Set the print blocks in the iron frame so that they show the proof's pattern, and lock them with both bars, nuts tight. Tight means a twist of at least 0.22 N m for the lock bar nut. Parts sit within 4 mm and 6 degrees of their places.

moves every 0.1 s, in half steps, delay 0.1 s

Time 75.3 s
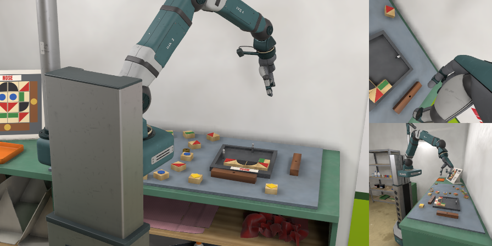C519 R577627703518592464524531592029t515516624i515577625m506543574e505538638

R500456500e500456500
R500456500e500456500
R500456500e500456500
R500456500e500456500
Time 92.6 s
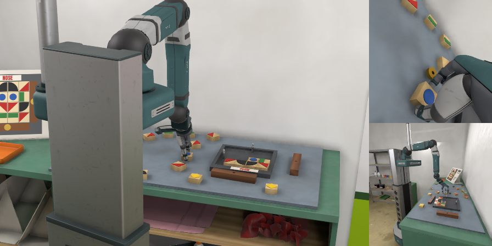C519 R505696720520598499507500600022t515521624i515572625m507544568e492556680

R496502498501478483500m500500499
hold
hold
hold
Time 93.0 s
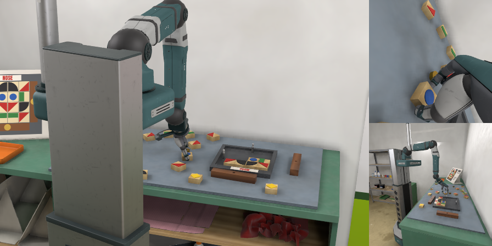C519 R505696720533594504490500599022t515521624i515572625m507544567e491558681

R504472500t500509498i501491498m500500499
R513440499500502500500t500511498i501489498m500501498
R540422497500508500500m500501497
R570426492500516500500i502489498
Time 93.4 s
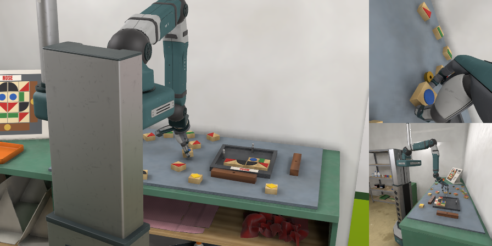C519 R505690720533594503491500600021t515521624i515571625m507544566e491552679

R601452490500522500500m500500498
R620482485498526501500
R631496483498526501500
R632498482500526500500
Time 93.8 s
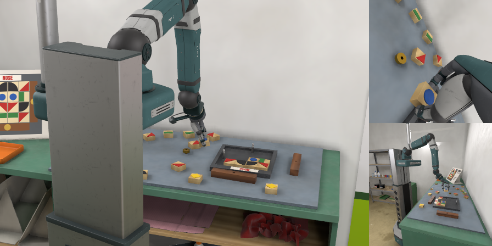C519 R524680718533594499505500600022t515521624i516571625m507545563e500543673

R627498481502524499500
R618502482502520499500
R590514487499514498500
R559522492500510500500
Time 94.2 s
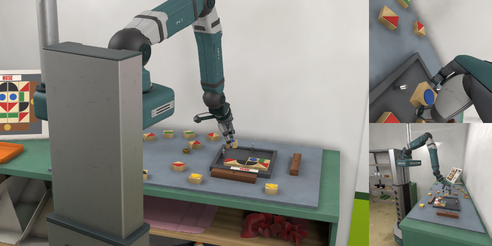C519 R549680715532594493522500598022t514521624i516571625m507545563e513546666

R527518495
hold
hold
R501500497
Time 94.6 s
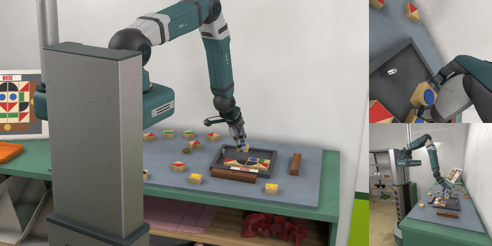C519 R557683714532594491526500596022t514521624i516571625m507545563e516550665

hold
hold
R499524498
R499546498500500500500t502511498
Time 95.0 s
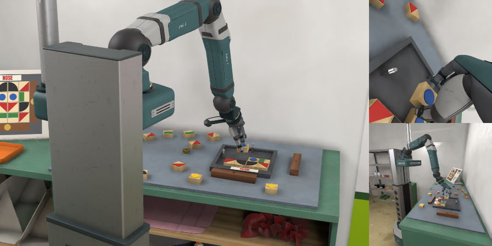C519 R557684714532594492526500596022t514521624i516571625m507545563e517550665

R501552497
R502542499
R508526498499500498500
R512510497t501508499i501492499
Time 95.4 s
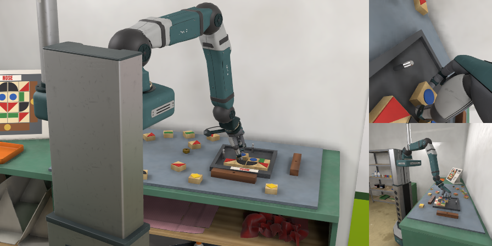C519 R557694713532594491526500596022t515521624i516571625m507545563e518559666

Rt500503500i500497500
R503500498t500499500i500501500
Rt499497500i500503500
Rt499496500i500504500
hold
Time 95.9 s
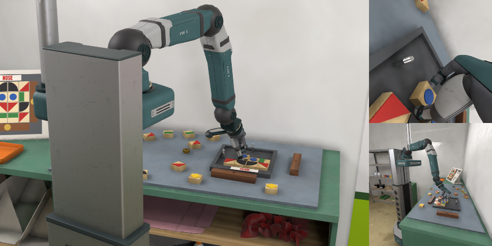C519 R559694713532594491526500596024t516519624i516573626m507545563e519560666

Ri500503500m500499503
Rm500499507
Rm500499508
hold
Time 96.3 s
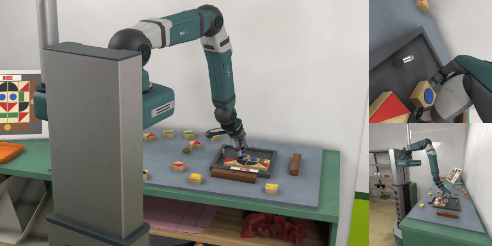C519 R559694713532594491526500596029t515517625i516577626m507544566e519560666

hold
R499498503493500507500
R500494504485502514500
R502490508478502521500m500500501
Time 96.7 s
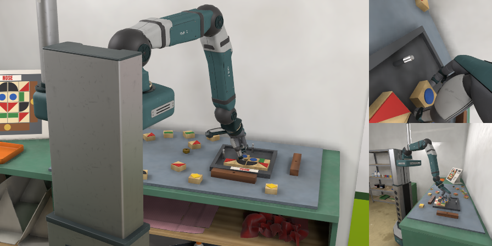C519 R559694713531594489526503596029t515517625i516577626m507543571e519560666

R502488508473502526500m500500502
R501488509472502524500
R501490506478502521500i499500500
R499494494487502513500m499500501
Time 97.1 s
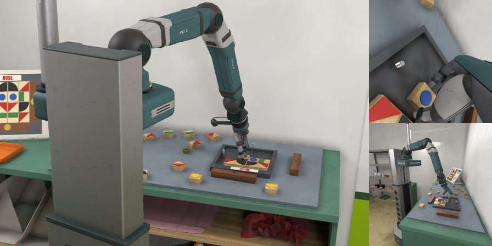C519 R558692714516595472526523594029t515516625i516577626m507543573e518559666

R498498482
R499500475498500501500m500500501
R499502475
R499502475499500498500
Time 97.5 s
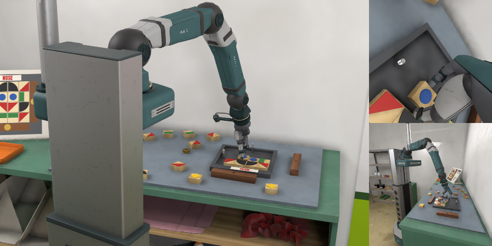C519 R558691711510593466525531592029t515516625i515577626m506543574e519558665

R498502478
R500500484
hold
hold
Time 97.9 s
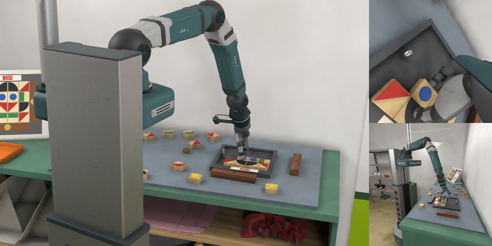C519 R558692706511593466525531592030t515516625i515579626m506543574e520556664

Ri501497500
R500502500
R502500508500498500500i501496499
R504492514
R498464513i500497499
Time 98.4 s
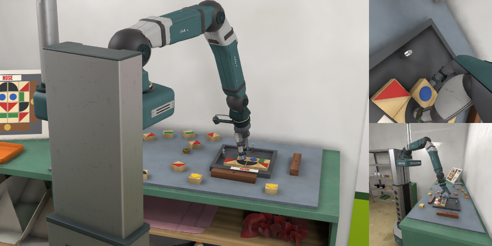C519 R558692707511593466525531592029t515516625i515578626m506543574e520557664

R481440507502498499500t500496500i499504500
R436446506504494500500i499505501
R393468509505490501500
R367486513507488500500i500502500
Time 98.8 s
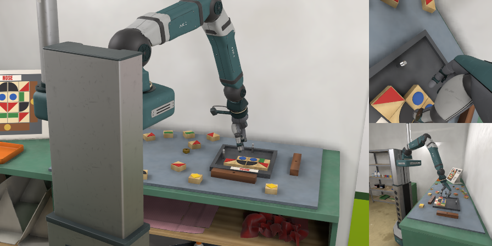C519 R553683709512594467523529593032t515514625i515579625m506543574e516548665

R360496513508488502500
R358500509508486502500
R357502508508484502500
R354500507509482504500
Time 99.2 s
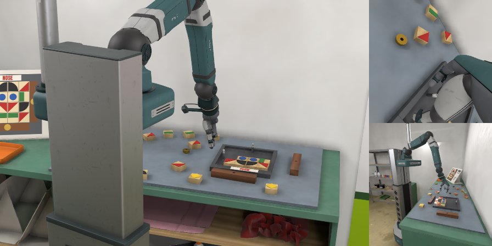C519 R525681711515595474514524596034t515513625i515581625m506543574e503540670

R355500504508482505500
R355500500508482505500
R355502497509482506500
R353502494509480506500
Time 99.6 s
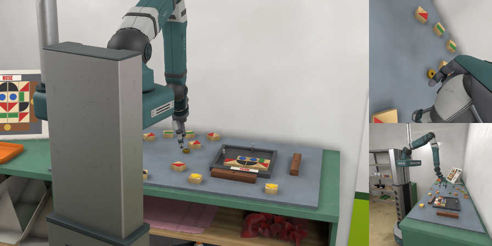C519 R496681712515597482501518598035t515513625i515581625m506543574e487538676

R354500491509478506500
R354500488507478507500
R354500484508478509500
R354502477506478510500
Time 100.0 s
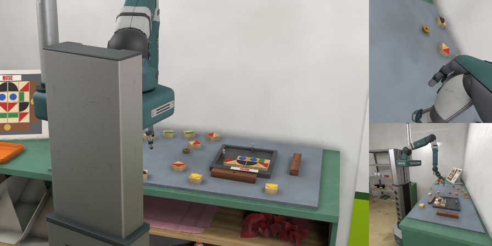C519 R467681710514599490485512598035t515513625i515581625m506543574e468537679

R355502474506478510500
R356502468506478510500
R359500465506478510500
R363500460505478511500
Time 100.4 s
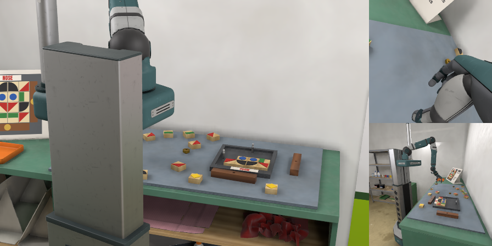C519 R439681705508600496469506595035t515513625i515581625m506543574e448539678

R369500458505478511500
R389502465504482510500
R415502472501488509500
R451500485500494504500
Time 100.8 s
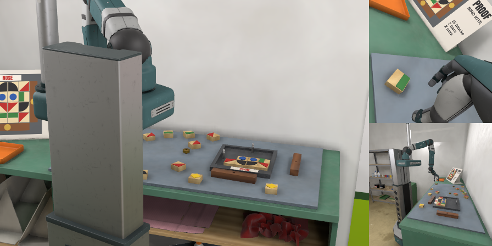C519 R413681698501600500455501589035t515513625i515581625m506543574e430540672

hold
hold
R498500497501500502500
hold
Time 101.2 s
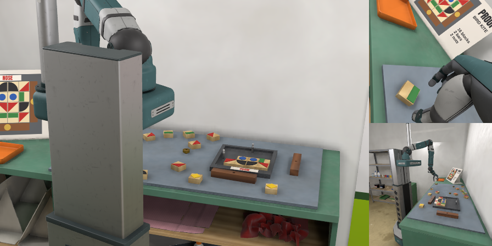C519 R407681696499600500452500588035t515512625i515581625m506543574e426541670

R499500498500500500500
hold
hold
R482528509500498500500
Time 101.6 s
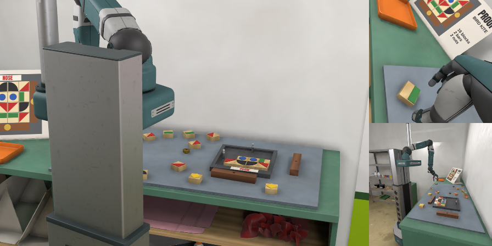C519 R407681696499600500452499588035t515513625i515581625m506543574e426541670

R465556516500494500500
R469570514
R484564508500498500500
R497540502
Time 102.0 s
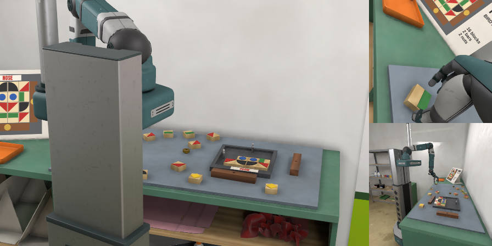C519 R402692698499600500450500587035t515513625i515581625m506543574e422550672

R500514500500500500500
hold
hold
Rt500506500i500494500
R502500499t500512500i500488500
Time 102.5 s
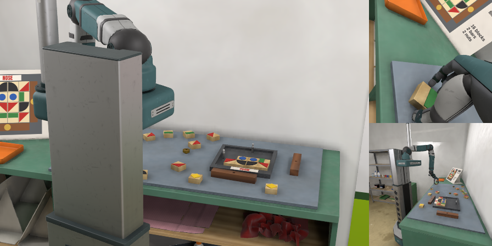C519 R401696699499600500450500586034t515513625i515581625m506543574e422555673

Rt500512500i500488500
Rt500502500i500498500
Rt501503499i501496499m500500497
hold
R500500500502498499500t501506499i501494499m500500497
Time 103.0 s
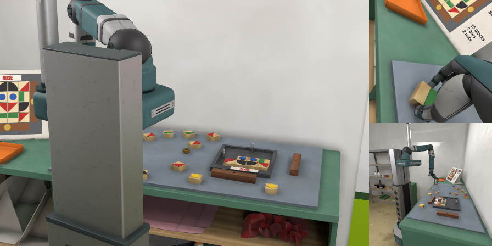C519 R401696699499600500450500586022t515520625i515572625m507543573e422555673

R499500498505488492500t500506499m500500497
R498500497508476486500m500500497
R495500496515466482500m500500497
R495502496520458479500m500500497
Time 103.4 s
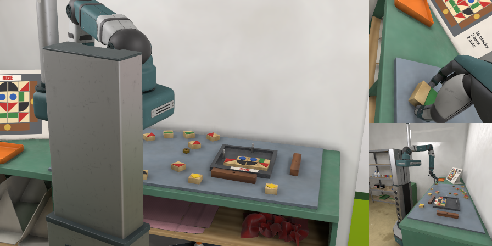C519 R401696698506600504440500580022t515521624i515572625m507543569e421555672

R497502495521458478500
R500502496519464481500
R498502497512478488500
R499502498
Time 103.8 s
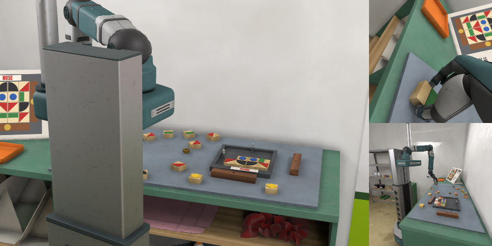C519 R401696698516596521421500561022t515521624i515572625m507543567e419556671

hold
hold
R510468501500502500500t501509499i501491499m500501499
R524436504500506500500t501510498i501490498m500501498
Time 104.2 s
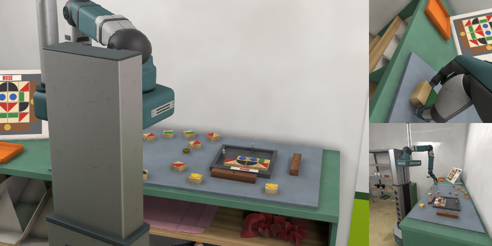C519 R401696698517596522420501560022t515521624i515572625m507543566e419556671

R556420515501514502500m500501498
R589428523500522500500t500511498i501489498m500501498
R616454532500530500500
R629482538500534500500
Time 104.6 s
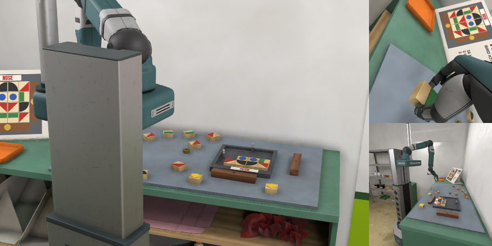C519 R414681701519596520427500569022t515521624i515571625m507545564e427542672

R637498540500536500500
R642502537499536498500
R643500534499536498500
R645500533500536500500
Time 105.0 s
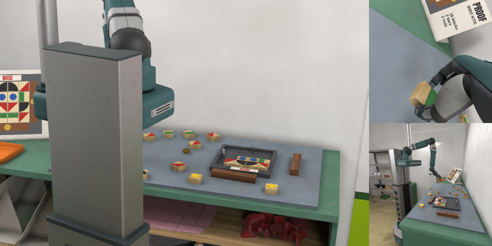C519 R442680709523596514447500585022t515521624i515572625m507545564e445540678

R645500531502536499500
R648502527501536497500
R647500522499536498500
R647500518500534500500
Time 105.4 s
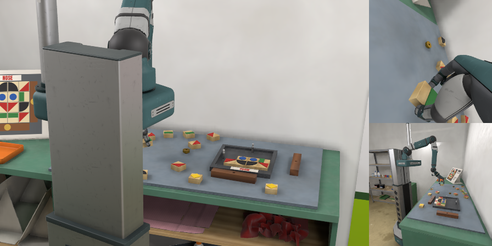C519 R470680714526596508470500595022t515522624i515572625m507545564e466540680

R649500514502534499500
R649502510501532497500
R649500505499532498500
R648500501500532500500
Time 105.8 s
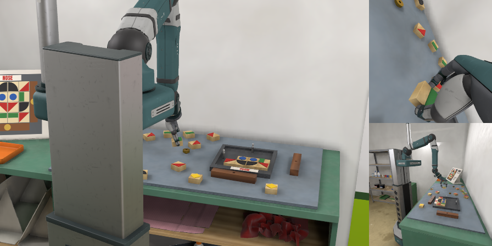C519 R499680717527596502493500600022t515522624i515572625m507545564e485541678

R649500498500530500500
R648500496499528498500
R644500494501526497500
R635502495502524499500
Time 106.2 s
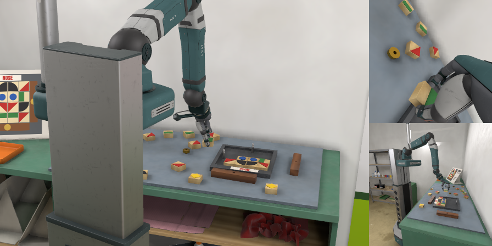C519 R528680717527596495515501599022t515522624i515572625m507545564e501542672

R606512494500518500500t502511498m500500499
R571522497500512500500
R536520497
hold
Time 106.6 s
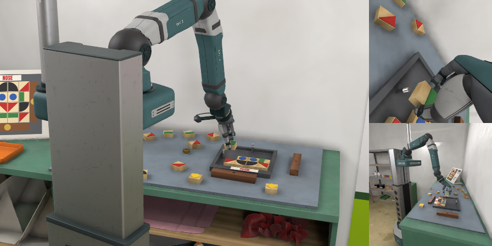C519 R547683716526596492526500596022t516521624i515571625m507545563e512547668

hold
hold
hold
R500524500502500499500
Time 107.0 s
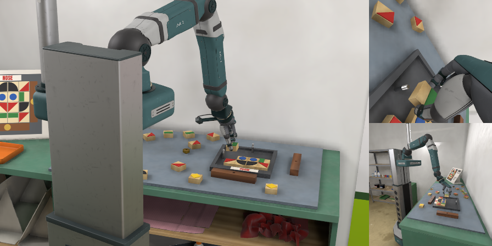C519 R548683716527596492527500596022t516521624i515571625m507545563e513549667

R501546497
R501554497
R502542499
R506526499499500498500
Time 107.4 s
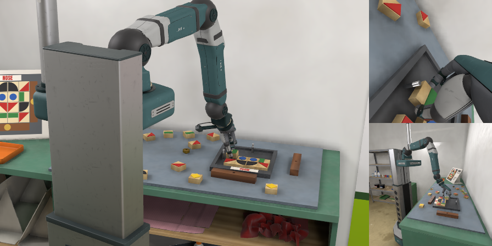C519 R548692716527596493527500596022t516521624i515571625m507545563e514555669

R511510495t500508499i501492499
R510502496t500503500i500497500
Rt500499500i500501500
Rt500497500i500503500
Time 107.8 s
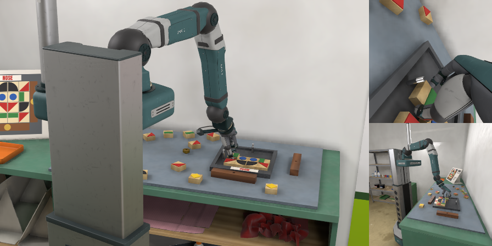C519 R549694715528596492527500596023t516521624i515572626m507545563e515559669

Rt500496500i500504500
hold
Ri500502500m500499503
R500498500t499499500m500499506
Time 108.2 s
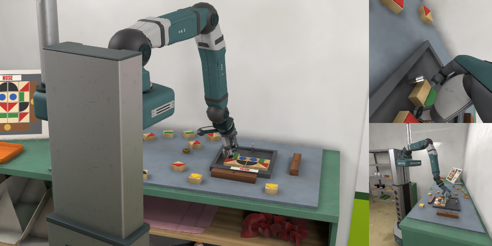C519 R550694715528596492527500596028t516517624i515576626m507545563e515559669

Ri500501500
Rm500500506
R501500502498500501500m500500506
R500496504487500510500
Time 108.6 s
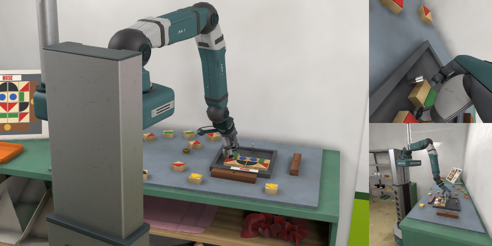C519 R550694715528596492527500596029t515517624i515577626m507544570e515559668

R500490507473502521500
R500486512464504529500
R497486511464504529500
R496490498476502519500
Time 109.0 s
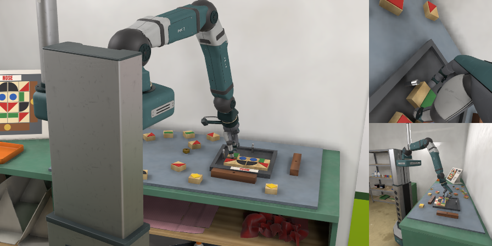C519 R549692716513596474526522594029t515517624i515577626m507544574e514557668

R497496483
R499500475498500501500
R499502475
R499502475499500498500
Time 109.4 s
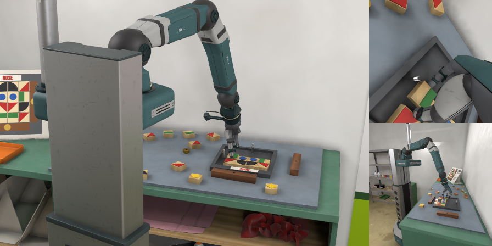C519 R548691713508594467525530592029t515517624i515577626m507544574e515556668

R498502478
R498500485
hold
hold
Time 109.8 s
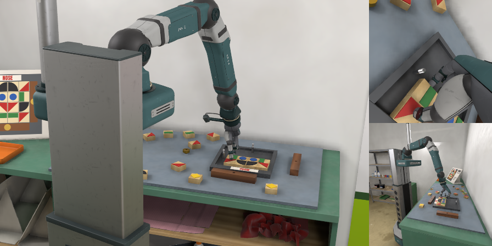C519 R548691709508594467526530592030t515517624i515579626m507544574e516555667

hold
R504500507500498500500i500497500
R504494514
R499466514
R489440513503500501500t500496500i500504500
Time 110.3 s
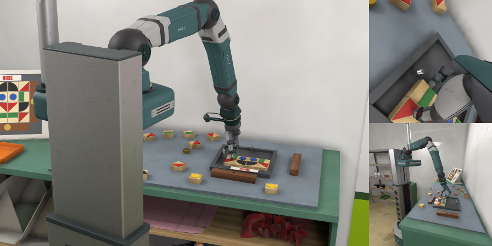C519 R548691710508594467525531592029t515517624i515577626m507544574e515555667

R459434532507504500500
R428446556512506504500t500496500
R408458572515508505500
R400468578518508506500
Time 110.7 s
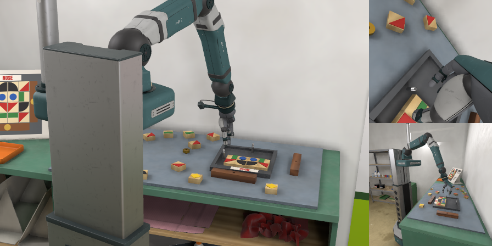C519 R541679717507595471527526593034t515513624i515580626m507544574e509545668

R395472578519508507500
R395472578518508510500
R396472580518508510500
R396472580519508512500
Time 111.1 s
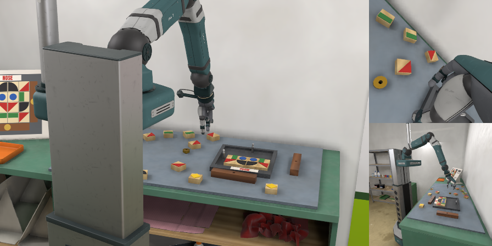C519 R520673733501599483531516594035t515512624i515581626m507544574e497540673

R395474578517508513500
R395474578518508515500
R395474578518510517500
R395474578518510517500
